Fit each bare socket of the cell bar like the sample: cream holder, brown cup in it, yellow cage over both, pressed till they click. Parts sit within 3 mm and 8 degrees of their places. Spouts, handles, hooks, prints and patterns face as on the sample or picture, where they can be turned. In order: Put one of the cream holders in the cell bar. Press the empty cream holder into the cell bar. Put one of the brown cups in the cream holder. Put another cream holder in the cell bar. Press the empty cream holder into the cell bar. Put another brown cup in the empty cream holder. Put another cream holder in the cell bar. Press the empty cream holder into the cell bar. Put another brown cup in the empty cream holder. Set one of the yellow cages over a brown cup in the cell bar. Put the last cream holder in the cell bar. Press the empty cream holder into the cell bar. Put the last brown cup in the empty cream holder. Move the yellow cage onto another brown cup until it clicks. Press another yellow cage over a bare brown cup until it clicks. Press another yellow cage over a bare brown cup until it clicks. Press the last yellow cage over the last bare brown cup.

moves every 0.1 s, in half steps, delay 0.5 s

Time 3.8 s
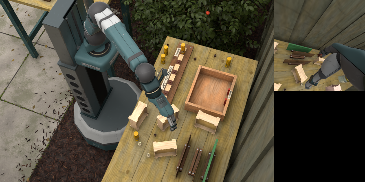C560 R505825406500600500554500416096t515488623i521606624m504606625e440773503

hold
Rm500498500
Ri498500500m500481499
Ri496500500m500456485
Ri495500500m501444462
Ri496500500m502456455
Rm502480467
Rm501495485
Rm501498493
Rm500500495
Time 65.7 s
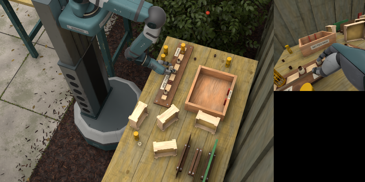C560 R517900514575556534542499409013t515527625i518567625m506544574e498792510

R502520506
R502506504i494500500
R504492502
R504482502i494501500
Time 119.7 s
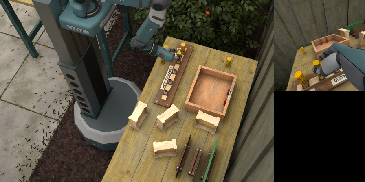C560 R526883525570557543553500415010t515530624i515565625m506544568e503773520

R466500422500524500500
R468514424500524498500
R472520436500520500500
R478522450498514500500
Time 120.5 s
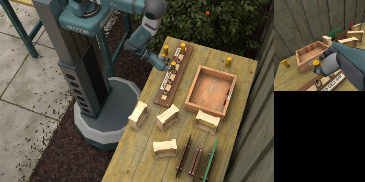C560 R517877501578557526531500405010t515530624i515565625m506544568e497768500

hold
hold
R500506498
R500514498
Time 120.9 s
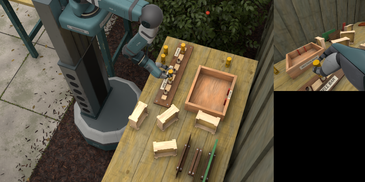C560 R513881494580557519523500403010t515530624i515565625m506544568e494772494

R500518498
R500518500
R498518500
R500518500
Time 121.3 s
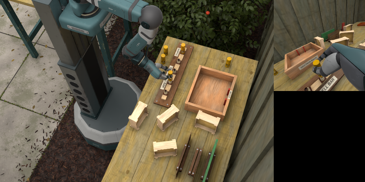C560 R513881493580557519523500403010t515530624i515565625m506544568e493772494

R500518500
R500516500
R500512500
R498508500
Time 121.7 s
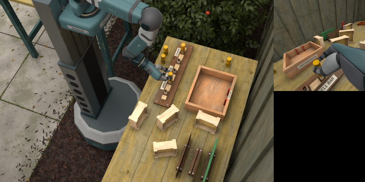C560 R513884493580557518522500403010t515530624i515565625m506544568e493775494

R498504500
R500502498
hold
hold
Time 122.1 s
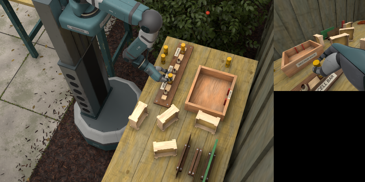C560 R513888493580557518522500403010t515530624i515565625m506544568e493779494

R500502500t500506499i501495499
R500504502t501516496i502486496
R500508502t502526491i504476491m500500498
R500512500t503529488i505472488m500500497
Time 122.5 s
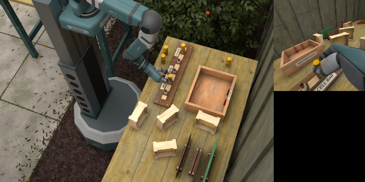C560 R513889493580557518522500403010t515530624i515565625m506544568e493780494

R500516500t502529488i505471488
R500518502i505472488m500500497
R500518502t499529488m500501498
R500516502t500529488m500501498
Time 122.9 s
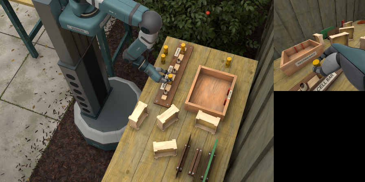C560 R513889493580557518522500403008t516531624i516565625m506544568e493781494

hold
hold
R502506500t498522492i502478492m500501499
R504500500t497516495i501484495
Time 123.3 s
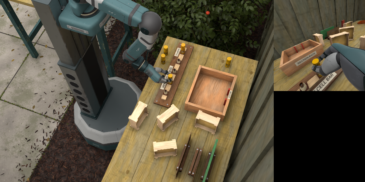C560 R513891493581556518522499403007t519532624i516563625m506544565e493782494

R504500500t497512496i501489497
R502502502t497509497i501491498
R500500502t498507498i501493498
R500498500t498506499i500494499
R502496500t499505499i500495499m500499501
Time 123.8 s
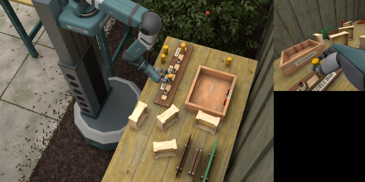C560 R513890493581557518522499403007t520532624i516563625m506545563e493782494

R502494500t500504499i501496499m500499502
Rm500499503
R500498500t501503499i501497499m500499503
Rm500500503
